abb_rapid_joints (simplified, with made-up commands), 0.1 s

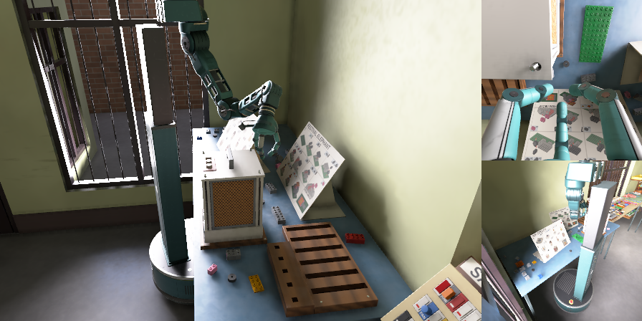R joints 67 34 91 -37 -103 -130, 207 -472 1011, 0 0 -100, 69 73 0, 30, tips 0 -25 151, 20 11 151, -19 11 151. Torso joints 748. Base. Camera -323 -1527 1565, 34 83 -44, 93 -38 -1
MoveAbsJ [67.3,34.3,90.6,-37.1,-102.9,-129.7], v10, fine, tool0;
g_MoveTo 29.8;
Set_thumb [0.0,-25.0,151.3];
Set_index [19.7,11.4,151.0];
Set_middle [-19.0,11.0,150.7];
Set_torso [748.4];
Set_base [0.0,0.0,0.0];

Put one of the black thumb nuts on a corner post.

MoveAbsJ [66.2,28.3,88.9,-36.6,-97.5,-124.2], v400, fine, tool0;
g_MoveTo 38.0;
Set_thumb [0.0,-27.3,151.9];
Set_index [23.6,13.6,152.3];
Set_middle [-23.5,13.8,152.0];
Set_base [0.1,0.0,0.0];
